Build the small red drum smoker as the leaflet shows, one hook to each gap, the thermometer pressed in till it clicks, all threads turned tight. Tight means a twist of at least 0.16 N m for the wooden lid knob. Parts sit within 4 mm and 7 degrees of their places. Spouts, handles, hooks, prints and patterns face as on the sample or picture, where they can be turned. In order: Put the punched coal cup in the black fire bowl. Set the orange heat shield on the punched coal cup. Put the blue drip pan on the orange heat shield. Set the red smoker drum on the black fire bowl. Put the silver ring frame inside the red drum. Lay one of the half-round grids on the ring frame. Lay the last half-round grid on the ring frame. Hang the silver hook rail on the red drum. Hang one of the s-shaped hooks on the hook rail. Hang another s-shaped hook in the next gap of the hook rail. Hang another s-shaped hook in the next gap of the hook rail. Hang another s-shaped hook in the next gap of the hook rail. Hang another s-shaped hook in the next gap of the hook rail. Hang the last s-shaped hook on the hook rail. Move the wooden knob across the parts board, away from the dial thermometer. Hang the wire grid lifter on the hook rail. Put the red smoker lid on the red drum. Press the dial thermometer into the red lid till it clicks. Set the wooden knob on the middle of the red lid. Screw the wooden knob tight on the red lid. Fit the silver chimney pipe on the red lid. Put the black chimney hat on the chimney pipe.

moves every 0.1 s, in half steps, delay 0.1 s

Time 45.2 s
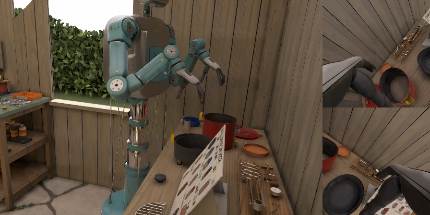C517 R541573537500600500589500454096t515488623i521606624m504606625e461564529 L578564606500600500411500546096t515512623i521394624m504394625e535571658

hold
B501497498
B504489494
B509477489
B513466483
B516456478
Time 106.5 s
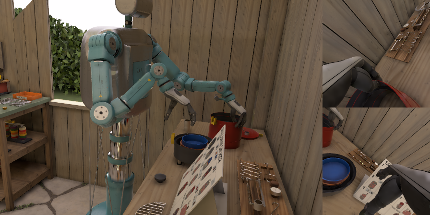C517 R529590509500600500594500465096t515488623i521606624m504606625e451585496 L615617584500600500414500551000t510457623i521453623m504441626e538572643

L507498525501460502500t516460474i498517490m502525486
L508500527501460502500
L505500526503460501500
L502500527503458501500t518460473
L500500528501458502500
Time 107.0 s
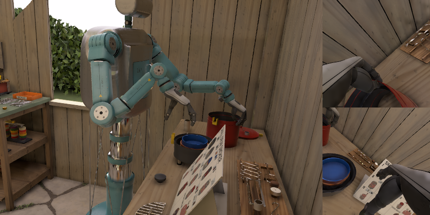C517 R529590509500600500594500465096t515488623i521606624m504606625e451585496 L618617591501600500402501519000t509457623i521454622m504441627e536574642

L498500529501460502500
L497500527501460502500
L495500526501460502500t519459473i498515491m502526485e502498493
L491498527501460502500e507494502
L490500529501458502500e507494502
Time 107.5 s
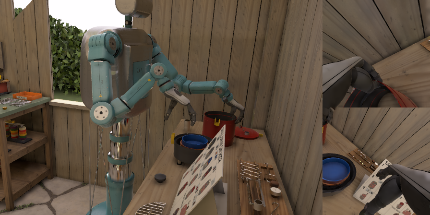C517 R529590509500600500594500465096t515488623i521606624m504606625e451585496 L617617599501600500401501484000t509458623i521455622m504441627e535575640

L488500526501458502500
L486498525501460502500t520459472m502526484
L484498521501462502500
L484498521501462502500
L485498518501466502500
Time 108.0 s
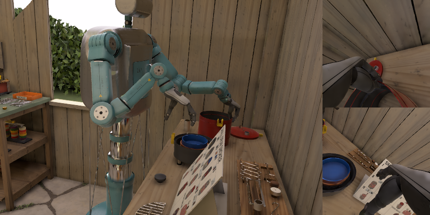C517 R529590509500600500594500465096t515488623i521606624m504606625e451585496 L615617605501600500411501454000t509458623i521455622m504441626e534576639

L487498511499476503500t521459472i498514492m502527484
L493498505499486503500
L496498501501492502500
hold
hold
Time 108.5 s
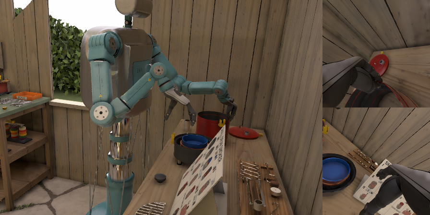C517 R528590509500600500594500465096t515488623i521606624m504606625e451585496 L612617609501600500423501436000t510458623i521454622m504441626e534576637

Lt517467482i498511494m501520489
Lt507488496i499504498m500508497
Lt499500500i499500500m500499500
Lt499501500i500499500m499498500
L500500500t500501500i500498500m500498500
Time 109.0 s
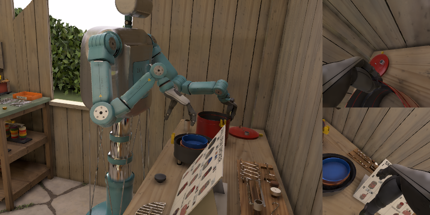C517 R528590509500600500594500465096t515488623i521606624m504606625e451585496 L612617609501600501424501435000t510458623i522453623m505441626e534576637

Lt501502500i500498500m500498500
Lt502507499i500493500m500495499
Lt505512500i501486501m500492499
Lt506510500i500486502m500495499
Lt504505501i500491502m500499500
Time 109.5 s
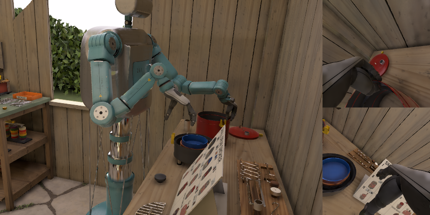C517 R528590509500600500594500465096t515488623i521606624m504606625e451585496 L612617609500600501424500435010t510465623i522446623m504435626e534575637

Lm500503500
Lt501499501
hold
Li500499500
Lm500501500
hold
R512500504497496499500t500505501i500495501m500494500 L500492500
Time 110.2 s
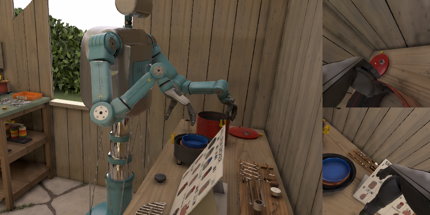C517 R528590509500600500594500465096t515488623i521606624m504606625e451585496 L612617609500600501424500435019t515470624i522436625m504436625e534575637

R533498513493490498500t500511501i500489501m500489500 L500478500
R559500527490480495500i500488501m500488500 L500462500t500502500i500498500m500498500
R580504543485472495500t500512500i500488500m500488500 L500450500500502500500
R589510554483468494500t500512500i500489500m500488500 L500450500501508497500
R590512564482466492500t500513500i500489500m500488500 L501464502503514497500
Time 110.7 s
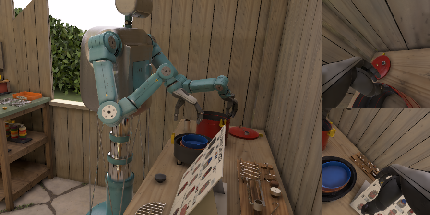C517 R540590514503600493597496478078t515500624i521593626m504594625e460584497 L612610609500600500424501435021t515471624i522435625m504435625e535575637

R586514575482466492500t500513500i500489500m500488500 L497474503505522496500
R580516581482464492500t500512500i500489500m500488500 L497474503504530494500
R572518588482464492500t500510500i500488500m500488500 L497472503505536492500
R561520595482466492500t500509500i500488500m500488500 L495474504507538489500e494506552
R551520603482466492500t500509500i500494500m500495500 L496472506507536489500
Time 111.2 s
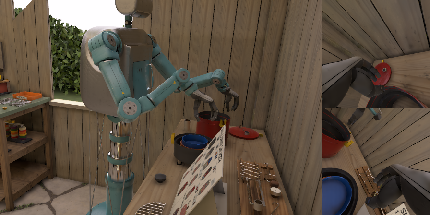C517 R562594533513597478599489510042t515518624i521575626m504575625e477581505 L611602609506600504411507454023t515472624i522434625m504434626e534576644

R544520605482464492500t500508500i500494500m500495500 L494472507505536492500
R532520608482464492500t500503499i500495499m500497499 L494472507505536492500
R522522609482464492500t502517495i499485496m500491498 L495474508507536491500
R512522613482464492500t500500499i500498500m500499500 L496472508507538491500
R502520614482466492500t501513497i500493498m500497499e532482539 L496472508505538492500
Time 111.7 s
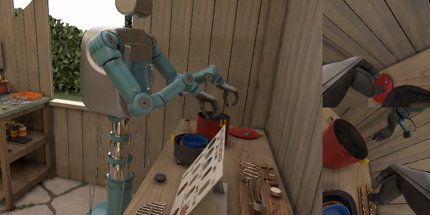C517 R573599560528591468590488542020t515529623i521563625m504566625e487579518 L610594611517598506403518486023t515472624i522434625m504434626e533576657

R493520612483466494500t499493503i501507502m500503501e541468523 L495472508505536492500
R486522604483468494500t499495502e546460515 L495472508505536492500
R482522584487472494500e541462512 L495474508505536492500
R484518559490480497500e531470510 L493474511507536489500
R487512535496488500500e519480506 L493474511507536489500
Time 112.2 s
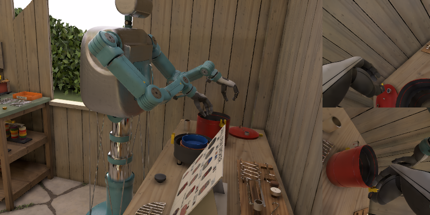C517 R572605588543583464573491568021t515529624i521565625m504566625e497571526 L609587613527596504406525521023t515472624i522434625m504434626e531572670

R495504515 L493474511505538492500
R499500503500498500500 L496474512505538492500
L494474513505536492500
L492474514505536492500
L493476515507536491500
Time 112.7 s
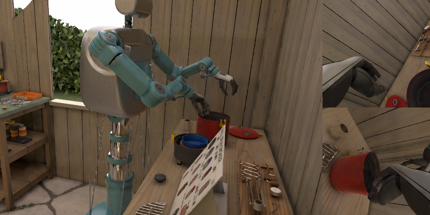C517 R570606592546581465569493572023t515528624i521565625m504566625e500568527 L608580616536593499421531552023t515472624i522434625m504434626e530565684

L493482520507536491500
L491488522505538490500
L491500522505538492500
L490514519507538491500
L492524514507536491500
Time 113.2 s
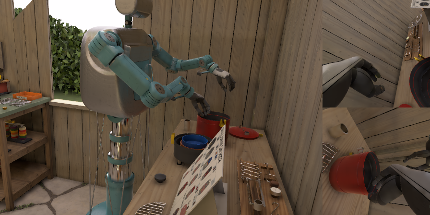C517 R570606592546582465569493572023t515528624i521565625m504566625e499568526 L606576621543590491446533577023t515472624i522434625m504434626e527553697

L495528510505536492500
L497530510505536492500
L499528509507538489500
L498528507507538491500
L498530505507538491500
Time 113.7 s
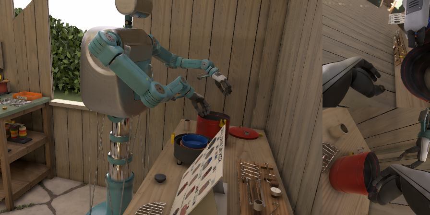C517 R570606592546582465569493572023t515528624i521565625m504566625e499568526 L605583624546587482477531592023t515472624i522434625m504434626e525548702

L497530503507538489500
L499530503507538489500
L499528503507538491500
L499528503507538491500
L501530502507536491500
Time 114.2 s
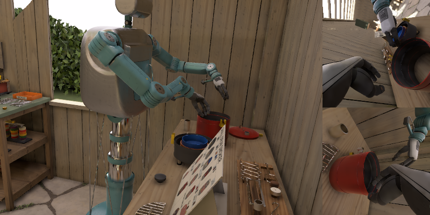C517 R570606592546582465569493572023t515528624i521565625m504566625e500568526 L605589624546584472509527596023t515472624i522434625m504434626e527554696

L501530504507536489500
L501530504507536489500
L501530502507536491500
L501530502507538491500
L501530502507538491500
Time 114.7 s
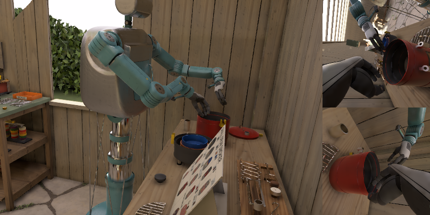C517 R570606592546582465569493572023t515528624i521565625m504566625e500568526 L605598625541582461546519587023t515472624i522434625m504434626e533558688

L501530502507536491500
L503528501507532491500
L501522502507528491500
L501516502506520493500
L500508500503512497500
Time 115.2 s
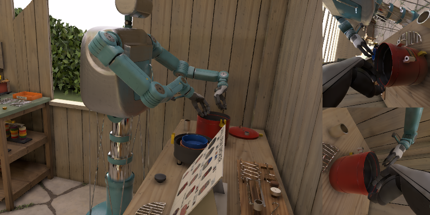C517 R570606592546582465569493572023t515528624i521565625m504566625e500568526 L605605625535581453572509569023t515472624i522434625m504434626e541558678

hold
hold
hold
hold
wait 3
R504518499500496500500e504494494 L499520503500498500500
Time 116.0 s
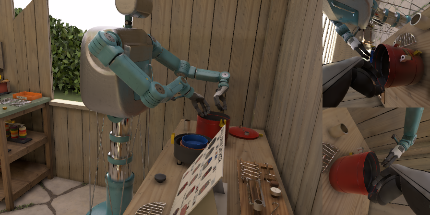C517 R570606592546582465569493572023t515528624i521565625m504566625e500568526 L604606625533582453575507565023t515472624i522434625m504434626e542557676

R505536496500494500500e507490489 L499538503500496500500
R505542496500494500500e504494492 L499542503500494500500
R503536497 L499536503
R502530499500498500500 L499532503
R500526500t500503500i500497500m500497500 L500526500t500496500i500502500m500503500
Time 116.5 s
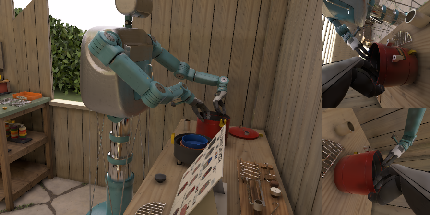C517 R571615591547582466566493575023t515528624i521565625m504566625e500567525 L604615626535582454573507568023t515472624i522434625m504434626e541560674

R500518500t500505500i500495500m500495500 L499516498t500494500i500508500m500505500
Rt500505500i500495500 L500508500i500509500m500505500
Rt500505500i500495500m500495500 Lt500495500i500505500m500506500
Rt500504500i500495500m500495500 Lt500499500i499500500m500501500
Rt500504500 Lt501488496i499506497m500504498
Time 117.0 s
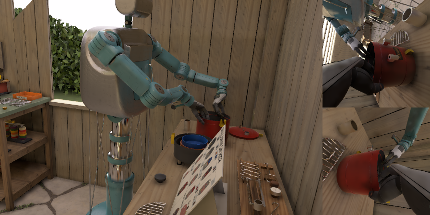C517 R571618591547582466566493575013t515533624i521560626m504561625e499569526 L604618625535582454573507568010t515466624i522442625m504440626e541560672

Rt500504500i500494500m500495500 Lt500498500i500502500m500503500
Rt500504500i500494500m500495500 Lt500497500i500503500m500505500
Rt500504500i500494500m500495500 Lt500505502
Rt500504500i500498499m500500499 Li500503501m500505500
Rm500501499 Li500504500m500500499
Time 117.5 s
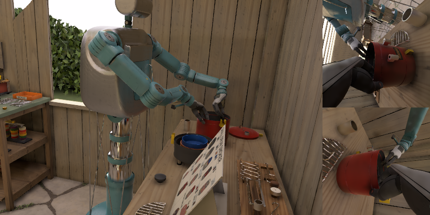C517 R571617592547582467566493575001t515539625i522554627m504555626e499569526 L604618625535582454573507568003t515463624i521445625m504444626e541560672

Rt502516494i498486494m500493497 Lt500502500i500505500
Rt504532483i497475487m501487494 Lt501485495i499508496m500505497
Rt507543472i496467480m501483491 Lt503469486i498518491m501512495
Ri497470481m501485492 Lt506457475i498527483m501517492
Ri496469481m500484492 Li497527483m501516491
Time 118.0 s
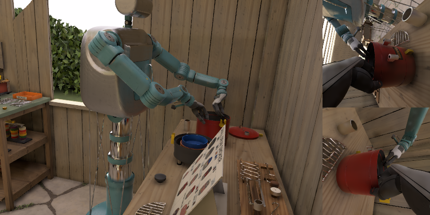C517 R571618591547582466566493575000t515541624i521551626m505553625e499569526 L604618625535582454573507568000t516459623i523448625m505446625e541561672

Li495526484
Lt506462476
hold
R500498500 L502494499
R500478500 L500476500
R499456498 L500452500500498500500
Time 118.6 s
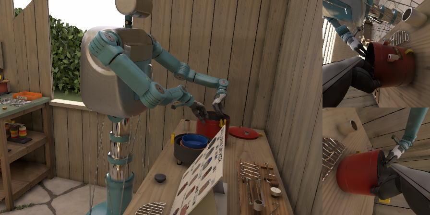C517 R571618592547581467566493575000t516542624i522551626m506553625e499569526 L604618625535582454573507568000t515458623i521448625m503446625e541560672

R504434492500492500500 L498434501500492500500
R510426481500486500500m499483490 L496424500500484500500e480482555
R518422468500480500500 L493420492500480500500e478480555
R524428455500478500500 L493424481498476501500e481482546
R528434443500478500500 L496432467498476501500e486486531
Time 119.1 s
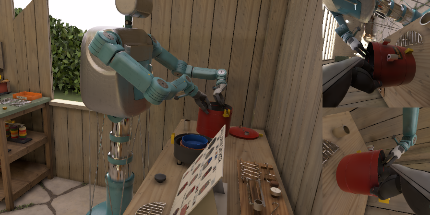C517 R574600587551581472557493582000t516541624i522551626m505553625e503562518 L603600624539582459566506575000t515458623i521448625m503446625e538557683

R529442436500476500500 L497440458498476501500
R529448429501476502500 L494448451500476500500
R527454424501476502500 L492452445499474498500
R524462421498478501500 L488458438497476499500
R520468418498478501500 L482464436498476501500
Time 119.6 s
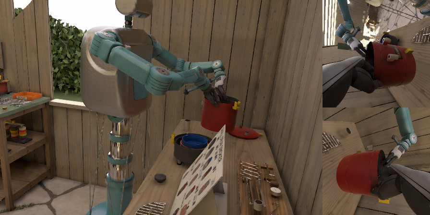C517 R582587570555582484537493592000t516541624i522551626m505553625e504548499 L602587612548582468547506588000t515458623i521448625m503446625e536555687

R514472418500478500500 L477470434500476500500t507462476m502517491
R509474415500478500500 L471474430499476498500
R501480416500476500500 L463478429499476498500
R497482418500476500500 L454482430500476500500
R488486423500478500500 L447486432500476500500
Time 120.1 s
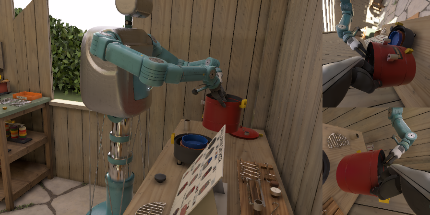C517 R585581549558582496517493598000t516541624i522551626m505553625e499537485 L595581595554582479528506596000t515458623i521448625m504446625e538556684

R481492428500478500500 L441490434498476501500
R475496433500476500500e468506471 L434494437498476501500
R468496437500476500500e471504474 L429496441500476500500
R462500444498476501500e469506475 L422498446500476500500
R458502452498476501500e468508478 L418502452500476500500
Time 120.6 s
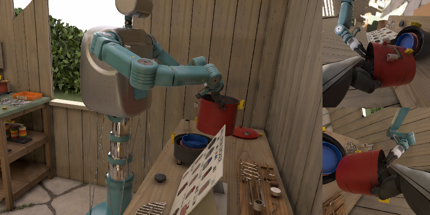C517 R579579531557581509495492600000t516541624i522551626m505553625e490538477 L579579578557582491506506600000t515458623i521448625m504446625e539563673

R454504457500478500500e471506479 L415504455500476500500
R452504463500478500500 L414504460499476498500
R449510468498476501500t506541474i496470482 L410506465500476500500
R450510476500478500500 L410508470500476500500
R455518483500480500500 L421516478500478500500
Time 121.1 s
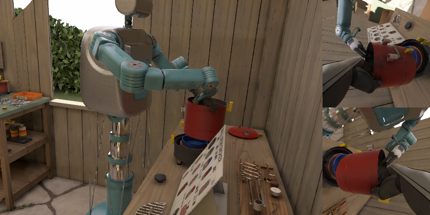C517 R566581522554581521474493596000t516541624i522551626m505553625e482540471 L556581568557582503485507599000t516458623i521448625m504446625e533575655

R463524488498484501500 L439522485500484500500m501517489
R479530495 L463528493500490500500
R493530498498498501500 L487530499
R499520498 L499520503
R499508498
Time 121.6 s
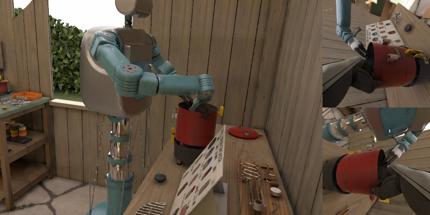C517 R560588520552581526464493593000t516541624i521551626m505553625e478543470 L545588565557582509474507596000t515458623i521448625m503446625e525582646

L501500502
hold
hold
Rm500482489
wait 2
R502502499499502498500 L503504503501502497500
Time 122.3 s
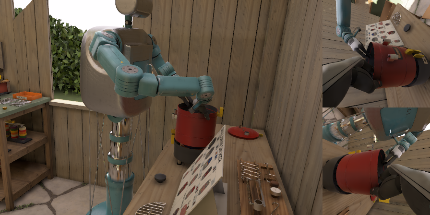C517 R559588520552581526464493593000t516541624i521551626m505553625e478544470 L545589565557582509475507596000t515458623i521448625m503446625e525583647

R502506499499504496500 L506508504500504496500
R500510500 L507512506
R500512500499504498500 L506514504
R500514500 L503516503501500497500
R501514497 L501514502
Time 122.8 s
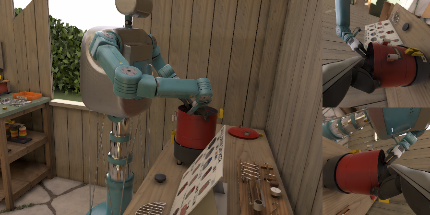C517 R560591520554580525466493594000t516541624i521551626m505553625e477545470 L546591565558581508476508597000t515458623i521448625m503446625e525583649

R502514499 L501514502
R500512500 L501514504
R500508500e504496499
Li498525485m502518489
hold
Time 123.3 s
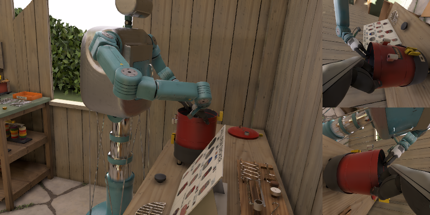C517 R560594520554580526466493594000t515541624i521551626m505553625e477546471 L546594565559580508476508597000t515458623i521448625m503446625e523583651

hold
L503502501
R501504497t504532483i497477488m500486492 L503504503t505470484i499520490m501514492
Rt501512496i499492497m500495498 L503504503t502489496i500507497m501505498
Rt500499500i500501500m499500500 Lt500501500i500499500m499500500
Rt500499500i500501500m497501500 Lt500502500i500499500m497499500
Rt500498500i500501500m499502500 Lt500502500i500499500m499499500
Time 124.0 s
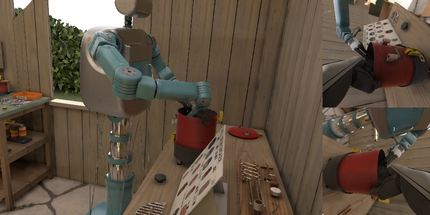C517 R560594520554580525466493594000t515540624i522553626m505555626e477546471 L545594565559580508476508597000t515459623i521446625m505445626e523583651

Ri500501499m500502499 Lt500502499i500499499m500498499
Rt500494500i500506499m500505499 Lt500506500i500495499m500495499
Rt500493500i500510499m500507499 Lt500506501i500493500m500494499
Rt500495500i499509499 Lt500506501i500493500m500495500
Rt500497500i499504500m499502500 Lt500503501i500497501m500498501
